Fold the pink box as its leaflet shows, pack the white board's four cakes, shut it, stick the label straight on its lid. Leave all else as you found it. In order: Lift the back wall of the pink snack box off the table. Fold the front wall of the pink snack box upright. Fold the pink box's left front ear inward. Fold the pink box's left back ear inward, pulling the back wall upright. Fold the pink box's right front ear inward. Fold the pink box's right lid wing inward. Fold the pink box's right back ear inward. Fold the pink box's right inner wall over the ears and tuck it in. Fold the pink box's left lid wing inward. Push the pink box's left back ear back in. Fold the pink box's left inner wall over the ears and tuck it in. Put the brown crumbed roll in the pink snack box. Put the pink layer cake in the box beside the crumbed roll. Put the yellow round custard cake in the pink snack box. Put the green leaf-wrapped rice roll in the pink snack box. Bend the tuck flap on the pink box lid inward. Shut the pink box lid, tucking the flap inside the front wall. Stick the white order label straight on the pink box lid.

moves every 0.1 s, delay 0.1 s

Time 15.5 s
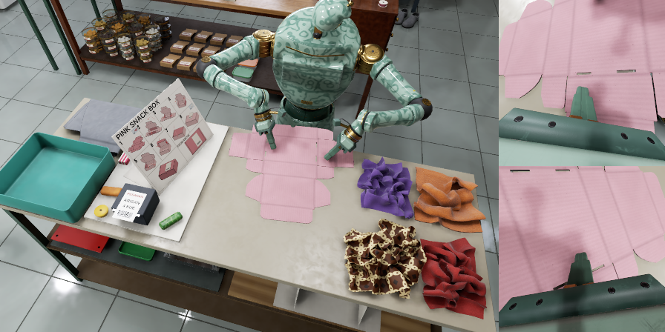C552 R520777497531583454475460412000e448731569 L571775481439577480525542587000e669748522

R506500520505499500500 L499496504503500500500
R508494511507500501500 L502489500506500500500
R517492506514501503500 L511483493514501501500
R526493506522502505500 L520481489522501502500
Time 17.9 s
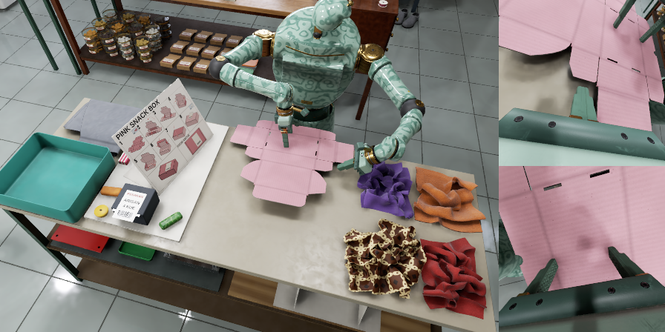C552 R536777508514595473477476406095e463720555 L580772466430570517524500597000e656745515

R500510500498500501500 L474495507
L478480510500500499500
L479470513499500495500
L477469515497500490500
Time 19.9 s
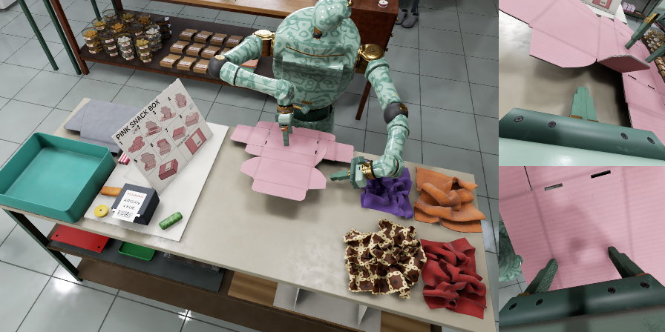C552 R536777508513595470477474406095e463720556 L570770453418554520524500597000e637744510

R500511499504500499500 L460503503
R500513499511500497500 L474501503
R500513499515500495500 L488496503
R500513499515500495500 L497489506
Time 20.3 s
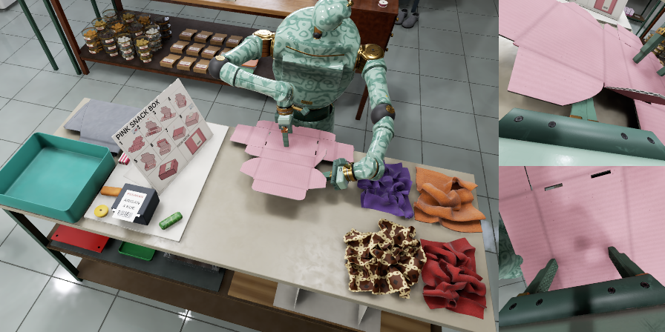C552 R536777508515596478477482405095e464721555 L555772454418553521524500597000e626744509

R501513500512500496500 L500479512
R501512500507499498500 L504469522
L507464531500500501500
R500511501501500500500 L509469540
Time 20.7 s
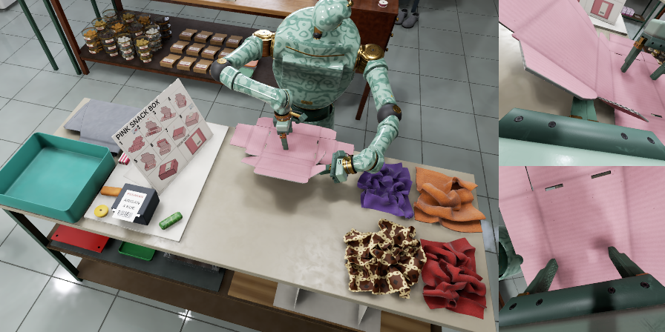C552 R535778508521598494476499403095e465722553 L555764459418553520524501597000e635745510

L509477542
L507485538
L507492527
L510497511501501499500
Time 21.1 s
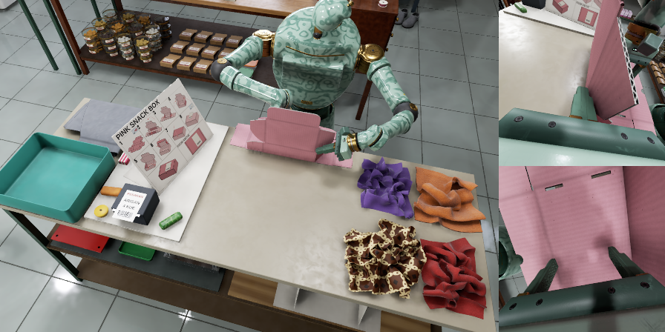C552 R535778508520598494476499403095e465722553 L559754475418553519523501597000e652746514

L517500498501501498500
R500511500 L531502488500501495500
L541502487499499492500
L538502499498495489500
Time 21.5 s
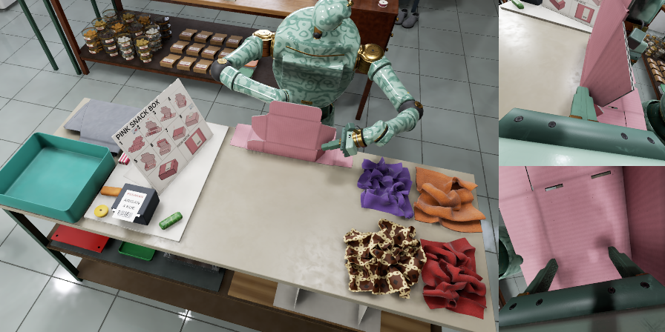C552 R536778508521598495477500403095e466723553 L569754475420557519523500597000e659743516

L527503516498489486500
L515503534499483483500
L506503541502478483500
L499502533508474488500
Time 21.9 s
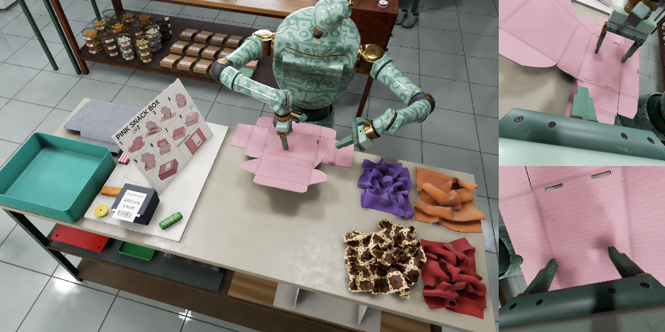C552 R536778508521598496477501403095e466723553 L579755482430571506508500600000e669740521

L494501521512471494500e501499501
L491502513514468497500
L490503510515467498500
L490502509516467499500
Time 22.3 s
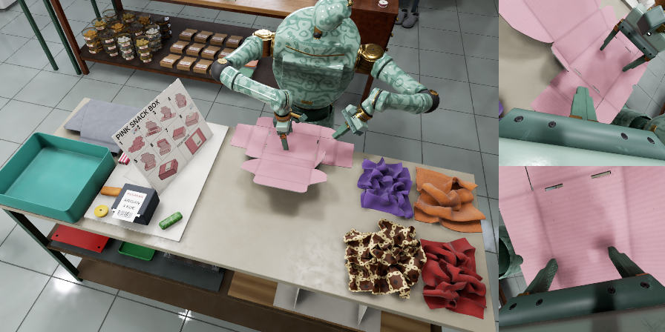C552 R536778508521598496477501403095e466723553 L577756493442580488460484590000e671738522

L491502509516467500500
L491503509515466499500
L491503509515467499500
L491502510515467499500
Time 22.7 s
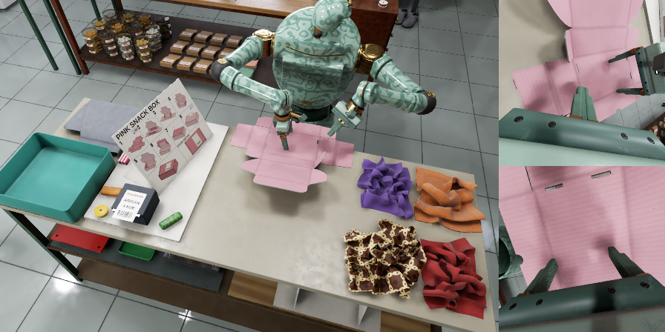C552 R536778508521598496477501403095e466723553 L574757496449584481427470561000e667738520

L493502509513471499500
L496501505508483500500
L499501501503494500500
hold
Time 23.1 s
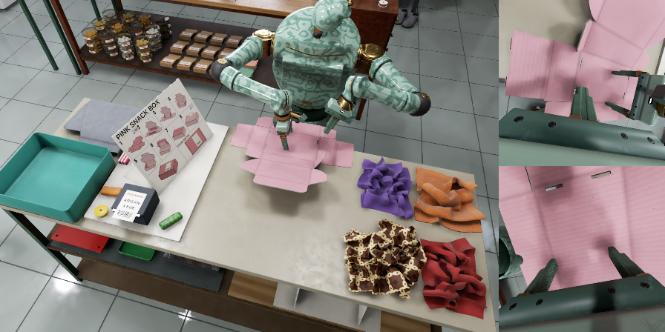C552 R536778508521598496477501403095e466723553 L571757500458588478410463523000e661736516

hold
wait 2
L500501498
hold
hold
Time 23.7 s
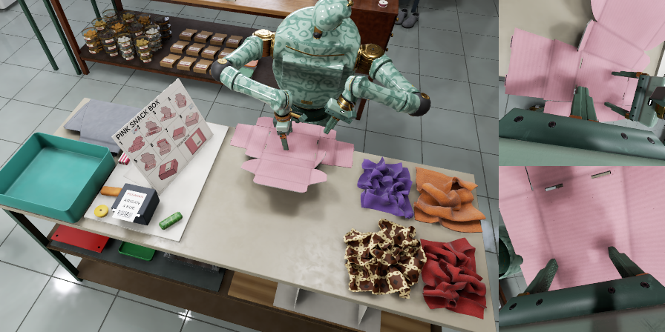C552 R536778508521598496477501403095e466723553 L571757500458588478410463523000e660736516

hold
R500500500500500501508 L494502500501500499540
R499490502499501501500 L489503501501501497540
R496480509495501504500 L487503502500501497540
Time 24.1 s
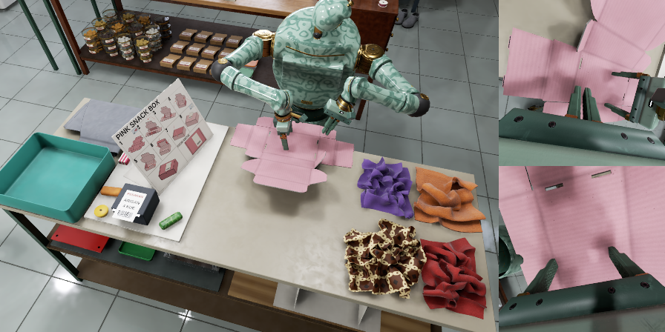C552 R536778508520598497477501403104e466722553 L569758499459589479409464522021e659736516

R491475520491502508500 L488503503500501497540
R487476532486502513500 L488504503500501497539
R483479539484503516500 L485505502501501495500
R487486537486502514500 L478508502501501491500
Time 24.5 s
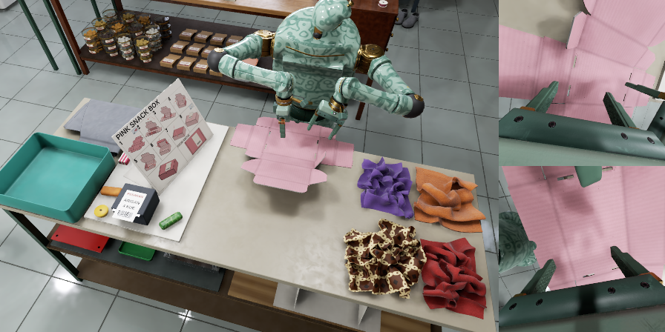C552 R531768517506598480475482405103e462713558 L564760500463591480408468524085e653735513

R493492532489502510500 L469512501501501486500
R499500525492501506500 L464516495501501483500
R503504521494500503500 L462519488500501483500
R504506518495500501500 L468521480500501486500
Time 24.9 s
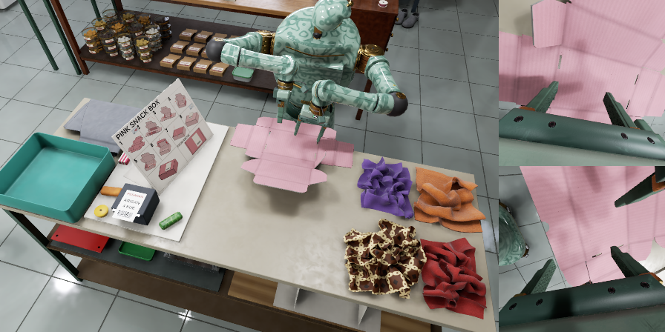C552 R529766530493593465477464410103e462704562 L550766499483597483404487525085e634729509

R503507514496500501500 L476521476500501490500
R502511507497500501500 L486521481500500494500
R501515499498500501500 L494520491
R499517494498500501500 L499515497499500500500
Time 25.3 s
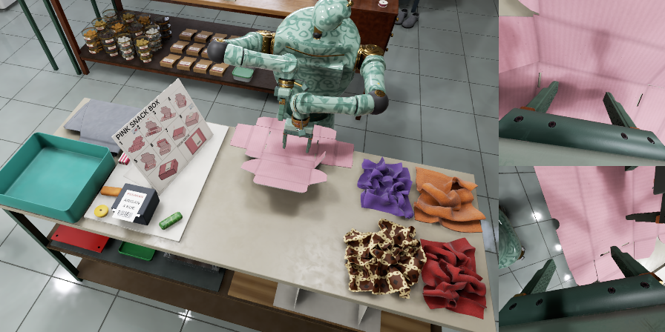C552 R530770534492591460477459412103e463704561 L541775491496599484403501525085e615727510

R498518492 L500510500
R497520489499500500500 L501507501
R496522486
R496519486 L501507500
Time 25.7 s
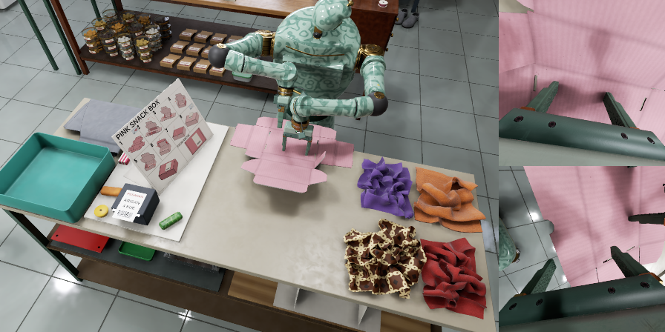C552 R529778530491590458477457413103e464709558 L541777491495598482403500525085e615729509

R497512489
R498499494
R499485496
R499476495
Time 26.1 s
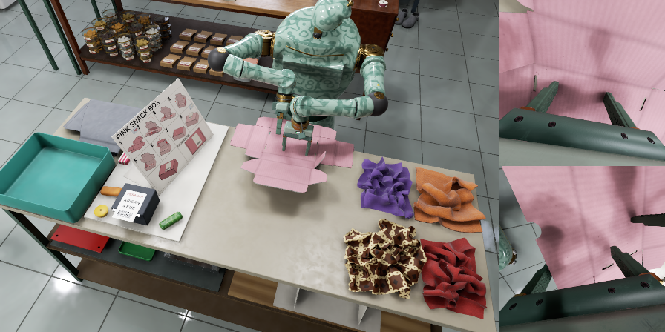C552 R528781526491590458477457413103e463712557 L541777491495598483403500525085e615729509

R498473491
R496474484
R495478480
R497486484
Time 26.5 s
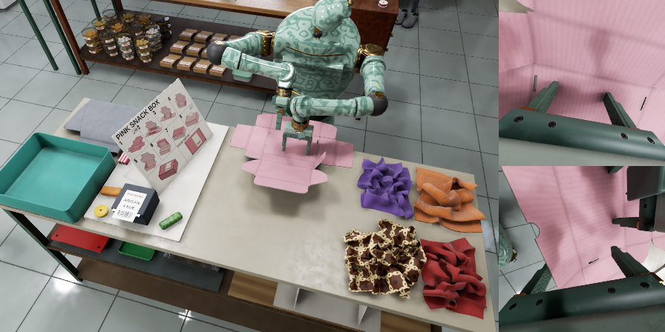C552 R526769522491591458478458412104e462706561 L541777490495598482403499525085e615729509

L501507502
hold
hold
R501504505499500500460
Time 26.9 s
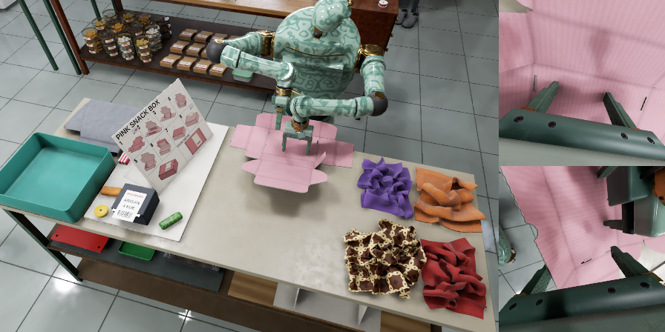C552 R526768520491591459478458412104e462706561 L541777490495598482403499525085e615729509

R503507512499500500460
R503509516499500500460
R503509515499499500460
R502506510500499500460
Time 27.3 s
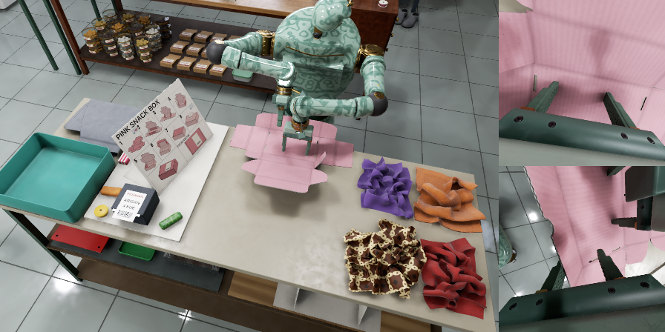C552 R527771526492590457479456413027e462707561 L541777490495598482403499525085e615729509

R501502503500500500473
hold
hold
R500501501502500500500 L505485502502501500460
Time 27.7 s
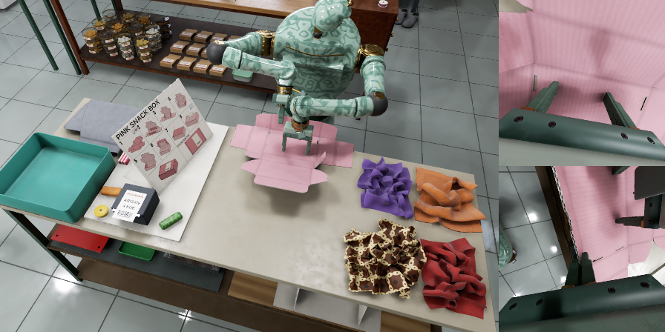C552 R528771527492590456479456413003e462707561 L541777491495598482403500525085e615729509

R501501501504501499500 L511463504503502503460
R504500503508503498500 L524453508506504508460
R506499504511505497500 L537461513509505512460
R507498504513505497500 L546471516510505514460
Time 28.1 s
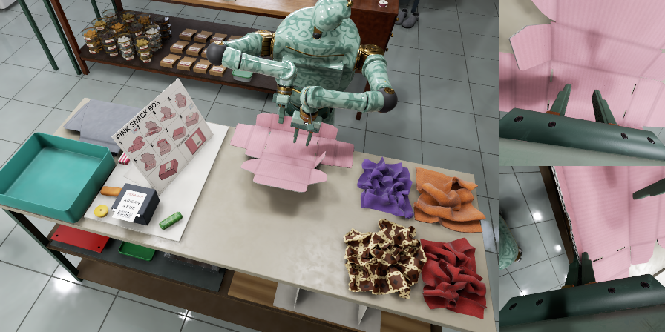C552 R528771527492592463476462411003e462707560 L548763493487598488405491528024e622724509

R506498503513504496500 L549479521510504514500
R503499501513503496500 L550488527509503511500
R500500499513502496500 L551496532508502507500
R499500498514501496500 L548503536506501504500
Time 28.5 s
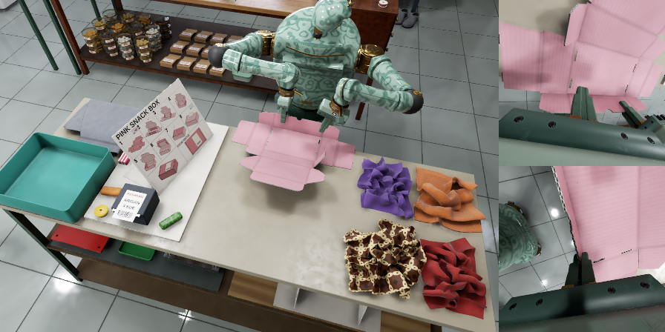C552 R530770528496598480470480407003e463708559 L569755502469595501410470531000e649728512

R499499497513501496500 L543506538504501502500
R499499498508501497500 L527505527
hold
hold
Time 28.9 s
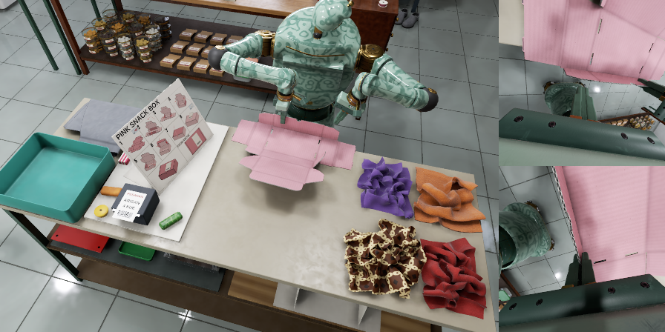C552 R530770527500600495468495405003e463711558 L583757514466594505411466531000e668733520

hold
hold
hold
L500499502
L501499502
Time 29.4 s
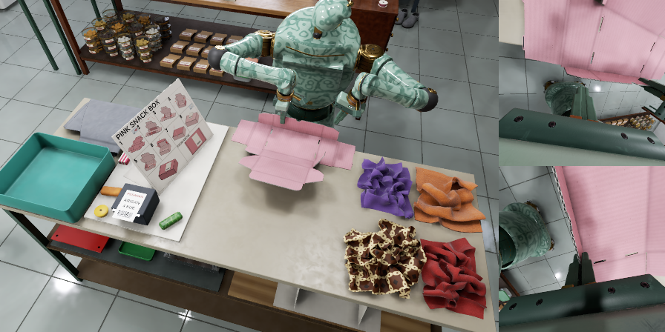C552 R530770527500600494468495405003e463711558 L583757514467594506411466530000e668733520

hold
hold
hold
L498521499
L497540496
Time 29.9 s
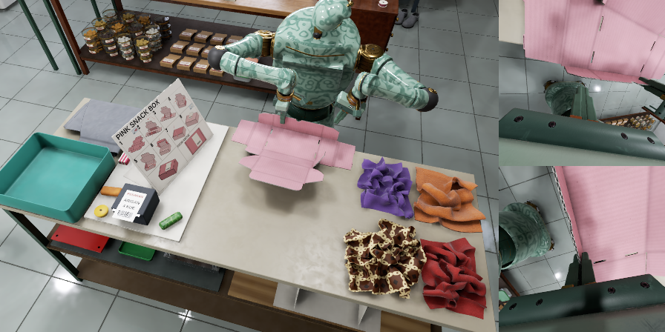C552 R530770527500600494468495405003e463711558 L584757515467594506411466530000e668733520

L495536487
L492520478
L484508474
L477504474
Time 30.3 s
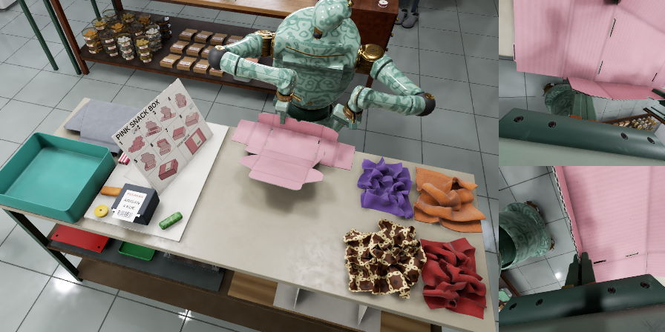C552 R530770527500600495467495406003e463710558 L581770509466594506411466531000e667739520

L469502483
L466500496
L468499508
L473499516
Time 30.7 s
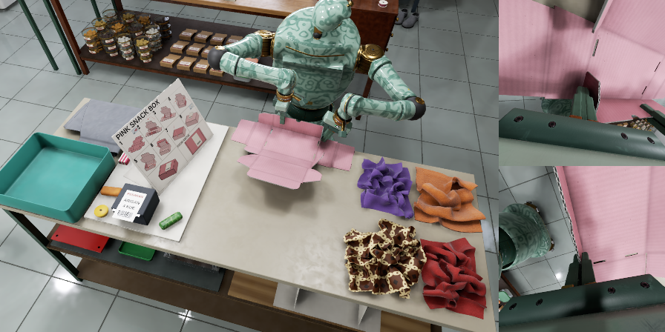C552 R530770527500600494467495406003e463711558 L569771503467594507411466530000e655740514

L480498519
L487496517499500501500
L493485510498499500500
L499473501497499500500
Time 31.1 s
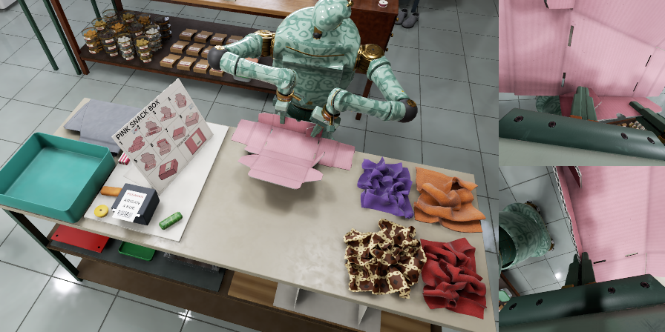C552 R530770527500600494468495405003e463711558 L560770509467594506411467531000e647740512

L502466490497502499500
L505467479498505499500
L507478465502510499500
L509491455504514500500
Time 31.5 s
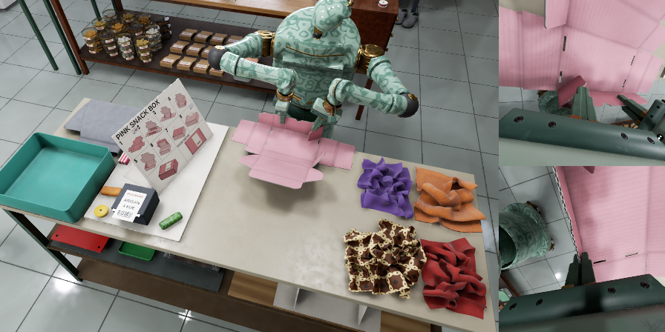C552 R530770527500600494468495405003e463711558 L561758505468595503411469534000e646731511

L510498449505516500500
L511499448505517500500
L511499450505516500500
L510499453505515500500
